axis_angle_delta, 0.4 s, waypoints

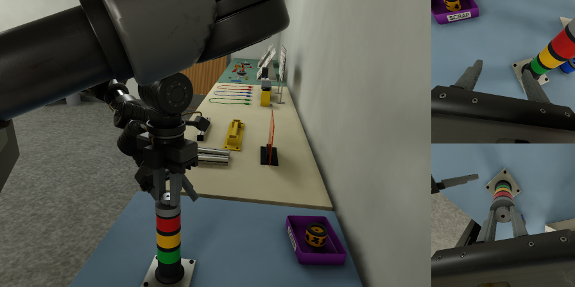R 416 -35 203, 0 0 -100, 60 -80 0, 26. L 471 74 109, 42 -69 -59, -86 -52 0, 74. Base. Camera 312 -558 528, 33 87 -37, 94 -34 4

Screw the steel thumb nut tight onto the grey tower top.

right position: 0.0 0.0 0.1; rotation: 0.00 0.00 1.00 28.3; gripper: 3.8
left position: 0.0 0.0 0.0
base: 0.0 0.0 0.0
